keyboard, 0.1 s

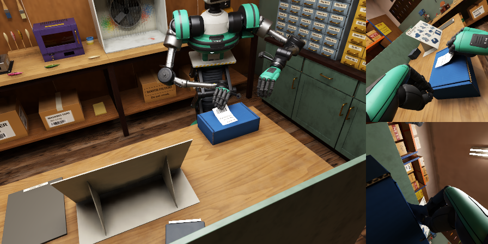R 142 681 1056, -36 39 -85, 24 -84 -48, 0, tips 15 40 124, 22 52 126, 4 50 125, -12 47 122, -27 49 109. L 336 639 1091, -21 95 -23, 64 31 70, 0, tips 14 -42 123, 21 -51 125, 4 -50 124, -13 -51 122, -28 -53 109. Base. Camera 1584, -4 58 81, 100 6 0

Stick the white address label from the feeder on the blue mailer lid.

L> a15 f2 s10
